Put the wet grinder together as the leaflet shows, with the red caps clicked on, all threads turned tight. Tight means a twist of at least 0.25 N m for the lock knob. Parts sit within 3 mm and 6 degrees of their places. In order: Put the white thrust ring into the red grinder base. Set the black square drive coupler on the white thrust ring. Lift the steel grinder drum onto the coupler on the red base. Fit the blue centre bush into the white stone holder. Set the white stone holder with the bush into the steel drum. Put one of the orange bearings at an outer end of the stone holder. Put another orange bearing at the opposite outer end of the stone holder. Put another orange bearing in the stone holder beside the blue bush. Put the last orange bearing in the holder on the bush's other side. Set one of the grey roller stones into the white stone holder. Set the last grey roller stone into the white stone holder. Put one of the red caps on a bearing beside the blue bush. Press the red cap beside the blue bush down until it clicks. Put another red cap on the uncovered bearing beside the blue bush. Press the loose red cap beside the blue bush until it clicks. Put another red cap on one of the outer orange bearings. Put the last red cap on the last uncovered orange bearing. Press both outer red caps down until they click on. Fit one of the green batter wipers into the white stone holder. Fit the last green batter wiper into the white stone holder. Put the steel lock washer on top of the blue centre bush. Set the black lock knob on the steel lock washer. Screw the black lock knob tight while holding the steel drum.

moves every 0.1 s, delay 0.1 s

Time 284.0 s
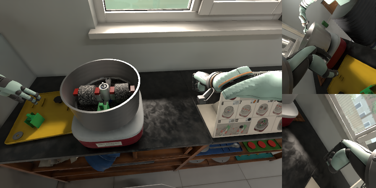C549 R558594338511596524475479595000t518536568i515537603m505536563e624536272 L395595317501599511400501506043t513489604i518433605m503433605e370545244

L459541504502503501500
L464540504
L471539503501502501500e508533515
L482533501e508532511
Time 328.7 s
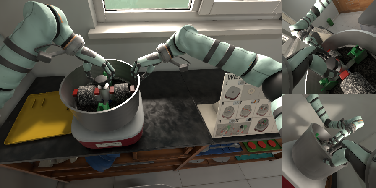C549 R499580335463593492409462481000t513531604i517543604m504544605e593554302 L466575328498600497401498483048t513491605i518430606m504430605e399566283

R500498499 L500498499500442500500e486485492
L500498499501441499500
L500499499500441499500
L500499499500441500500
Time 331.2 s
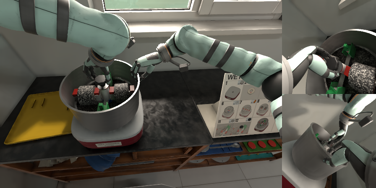C549 R499580335463593492409462481000t512532604i517544604m503544605e593555302 L466575329502600501590498457049t513492605i518430606m504430605e427503282

L499499499500504500500t500489500i500511500m500511500e501498499
L500498499500508500500t500497500i500501500m500501500e499496497
L500498498500514500500t500493499i500503499m500501499
L499499498500531500500t501487498i499506499m500501499
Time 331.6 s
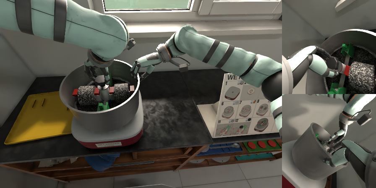C549 R498580336463593492409462481000t512532604i517544604m503544605e592555302 L466575329502600501586498449040t513488605i518434606m504435605e427502281

L498499499500549500500t501485497i499509498m500504499
L498499499500557499500e438539494
L498499499500559499500t500484497i500512498m500506499
L498499499500559499500
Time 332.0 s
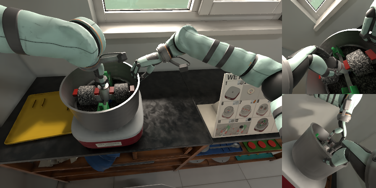C549 R499580336463593492409462481000t512532604i517544604m503544605e593555302 L466575329503600498531498405037t514485604i517435605m503435605e408511279

Ri500493497m500494497 L499499499501560499500t499484497
L499499499501560499500
L499499499500559499500
L499499499500559499500
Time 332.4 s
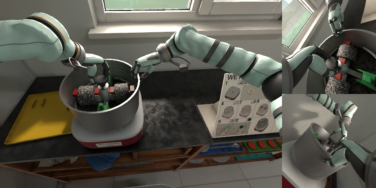C549 R499580336463593492409462481000t512532604i517544604m503544605e593555302 L466575329500600497436497423037t514485604i518435605m503436605e389529272

L499499500500559499500
L499499500499559499500
L499499499499558499500
L500499499500555499500
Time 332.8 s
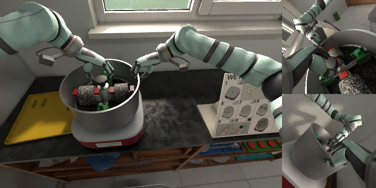C549 R499580336463593493409462481000t512532604i518544604m503544605e593555302 L466575329498600497401498490036t514484605i518435605m503435605e391538277

L500499498500551499500
L500498498500538500500e531513522
L500499499500518500500
hold
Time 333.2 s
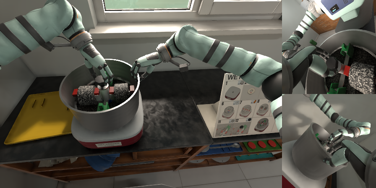C549 R499580335463593492409462481000t512532604i518544604m503544605e592554301 L466575329498600499414499551036t513485605i518435605m503435605e403544287

Lt498485497m501506499
hold
Lt499492499i500506500m500503500
L500498498500498500500t501500500i499500500m499500500
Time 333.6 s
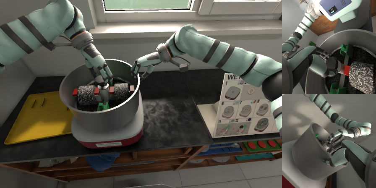C549 R499580336463593492409462481000t512531604i518544604m503544605e593555302 L466575329498600499415499552037t513485605i518435605m504435605e405545288

L500498499500495500500t501501500i500499500m500499500
L499499499500491500500t501501500i500498500m500498500
L499499498500477501500t501502500i500498500m500498500
L499499498500458501500t500503500i500497500m500497500
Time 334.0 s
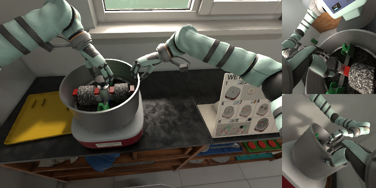C549 R499580335463593492409462481000t512532604i518544604m503544605e593555302 L466575329498600498409499541041t513487605i518433606m503433605e403545287

L499499498500445500500t500505500i500496500m500496500
L499498499501441499500i500497500m500497500
L499498499501441499500i500499500
L500498498500442500500
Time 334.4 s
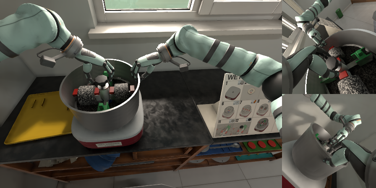C549 R499580335463593492409462481000t512531604i518544604m503544605e593555302 L466576329499600497408497462049t513491605i518429606m503430605e391542277

L501499498500442500500
L501498499501441499500
L500498499501441499500
L500498499500441500500
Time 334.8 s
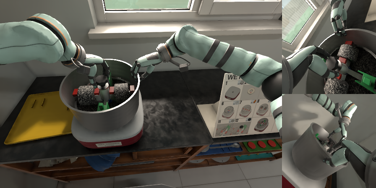C549 R499580336463593492409462481000t512531604i518544604m503544605e593555302 L466576329502600497471498404049t513492605i518429606m503430605e390530274

L500498499500440501500
L500498499500440501500
L500498499500441501500
L500498498500441502500
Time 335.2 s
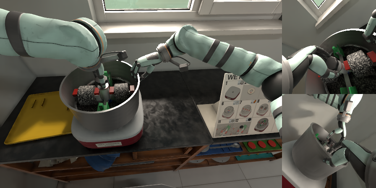C549 R499580336463593492409462481000t512531604i518544604m503544605e592555302 L466576329504600500565497424049t513492605i518429606m503430605e413511282

Rt501514494i500494498 L500497498500454502500e555470502
L500497499500477501500
hold
L498498498
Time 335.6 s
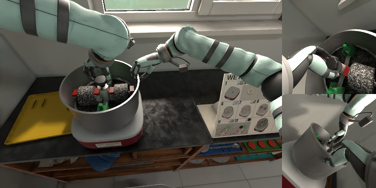C549 R498580336463593492409462481000t512532603i518544605m503544605e592555302 L466576329503600502591498458049t513492605i518429606m503430605e426504282

hold
L500498499500501500500t500494500i500505500m500506500
L500499499500503500500t500489500i500511500m500511500e501499499
L499499498500506500500t499496500i500506500m500505500e501496497
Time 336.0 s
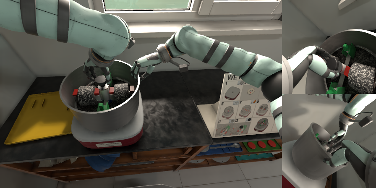C549 R499580336463593492409462481000t512532603i518544605m503544605e592555302 L466575329503600501590498457044t513489605i518432606m503432605e427503282

L499498498500509500500t500496499i499501499m500500499
L499499498500522500500t500489498i499503499m500500499
L499500499500542500500t500483497i499508499m500503499
L499499499500555500500t499485497
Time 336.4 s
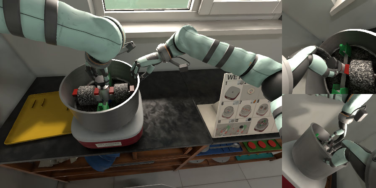C549 R498580336463593492409462481000t512532603i518544605m503544605e592555302 L466576329503600500575498434038t514486604i517435605m503435605e423503280

L498499499500558499500t499484497i500511498m501507499e439542492
L498499499500559499500i500512498
L498499499500559499500
L499499499500560499500i500511498m500506499
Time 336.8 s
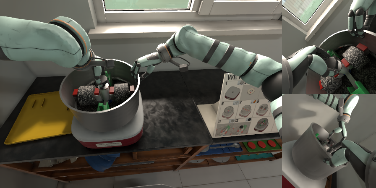C549 R499580336463593492409462481000t512532603i518544605m503544605e593555302 L466576329502600497487497401037t514485604i518436605m504436605e395522275

L499499499501560499500
L498499499501559499500
L498499499500559499500
L499499500499559499500
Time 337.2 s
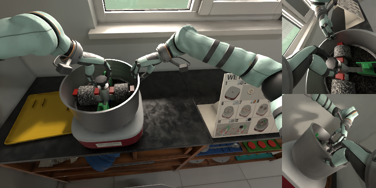C549 R499580336463593492409462481000t512532603i518544605m503544605e593555302 L466576329499600497415498448036t514485604i518435605m503436605e389534274

L500499500499560499500
L500499499500557499500
L500499499500552499500
L500499498500546500500e535512526
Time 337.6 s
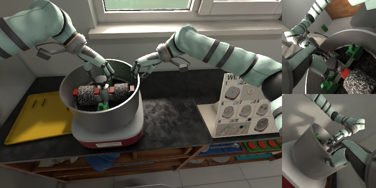C549 R499580336463593492409462481000t512532603i518544605m503544605e593555302 L466576329498600498402498520036t514485604i518435605m503436605e396541282

L500499498500528500500
L499499499500510500500e511507507
hold
hold
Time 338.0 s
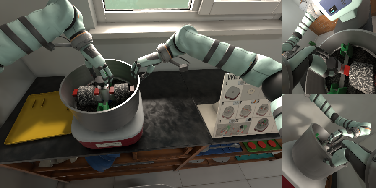C549 R499580336463593492409462481000t512532603i518544605m503544605e593555302 L466576329498600499415499552036t514485604i518435605m503436605e404545288

L500499499500499500500t499488498i500508499m500505499
L500499499500497500500t500496500i500503500m500502500
L499499499500493500500t500501500i500499500m500499500
L499499499500486500500t500501500i500499500m500498500
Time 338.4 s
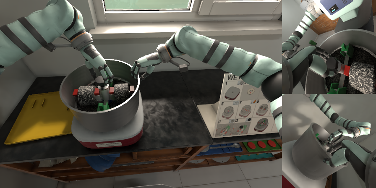C549 R499580336463593492409462481000t512532603i518544605m503544605e593555302 L466576329498600499413499549038t513486605i519435605m503435605e404545288

Rt502513495i499493496m501493496 L499499499500468500500t500502500i500498500m500498500
L499499499500450500500t501502500i500498500m500498500
L499498498500442500500t501505500i499496500m500496500
L499498498500441500500t500504500i499496500
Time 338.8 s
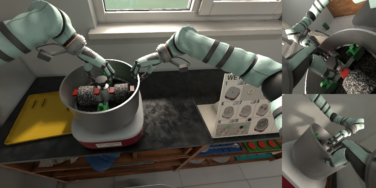C549 R499580336463593492409462481000t513532603i518544604m503544605e593555302 L466576329498600497400497495043t514488605i519432605m503433605e395545282

L500498498501441499500
L501498498501441499500t499501500i499500500
L501498498500442499500i500501500
L501498499500442499500
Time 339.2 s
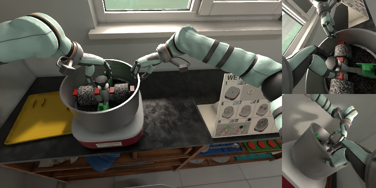C549 R499580336463593492409462481000t513532603i518544604m503544605e593555302 L466576329500600497441498419049t513491605i517429605m503430605e388535273

L500498499500441500500
L500498499500440501500
L500498499501440501500
L500497499501440501500
